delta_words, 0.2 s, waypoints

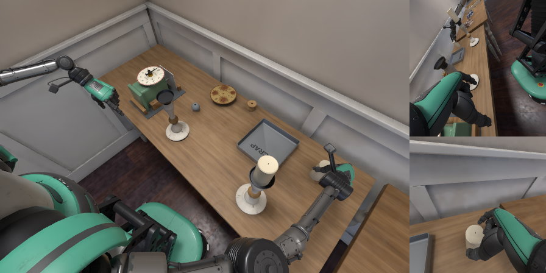R 409 701 280, -6 87 49, 99 1 10, 45, tips 15 6 125, 15 88 126, 6 43 74, -10 40 66, -21 39 59. L -450 589 529, -1 100 0, -91 -1 42, 60, tips 15 5 124, 15 -98 125, 7 -43 74, -10 -40 66, -21 -39 59. Base. Camera 794, -7 84 53, 100 8 0

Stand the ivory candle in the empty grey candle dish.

R down 3 away 1 tipaway 0 close 12t500511500i501489500m500500498r500500498l500501498 L right 0 open 1t500500500i500501500m500500500r500500500l500500500 B500500500
